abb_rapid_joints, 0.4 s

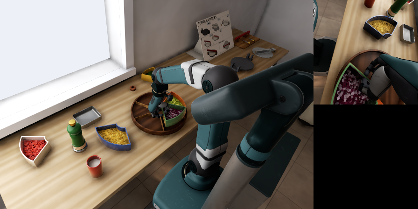R joints 17 2 125 53 -70, 368 -123 881, -36 -48 -80, 48 64 -60, 1, tips 18 34 107, 20 55 108, 7 45 63. Torso joints 476. Camera -64 457 1645, 46 -55 -69, -72 -69 7
MoveAbsJ [17.2,2.1,124.7,53.3,-70.4], vmax, fine, tool0;
g_MoveTo 0.7;
Set_thumb [18.1,34.3,106.5];
Set_index [19.6,55.0,107.6];
Set_middle [6.6,44.9,62.9];
Set_torso [476.4];

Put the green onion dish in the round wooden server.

MoveAbsJ [17.3,4.1,126.1,49.8,-70.4], vmax, fine, tool0;
g_MoveTo 0.0;
Set_thumb [18.7,40.6,102.2];
Set_index [20.0,50.9,106.2];
Set_middle [6.6,45.0,62.9];
